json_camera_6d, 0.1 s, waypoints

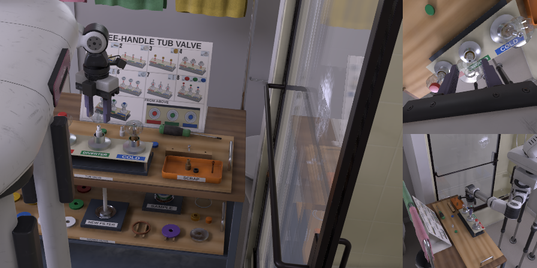R -287 -54 1388, -7 86 51, 89 29 -36, 47. Base. Camera 1700, 7 -85 -52
{"arm": {"position": [-0.287, -0.054, 1.388], "rotation": [0.453, -0.430, 0.781, 0.888, 0.289, -0.357], "gripper": 0.047}, "base": [0.000, 0.000, 0.000]}

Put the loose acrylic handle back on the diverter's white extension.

{"arm": {"position": [-0.287, -0.045, 1.394], "rotation": [0.464, -0.426, 0.777, 0.883, 0.296, -0.365], "gripper": 0.042}, "base": [0.001, -0.001, 0.000]}
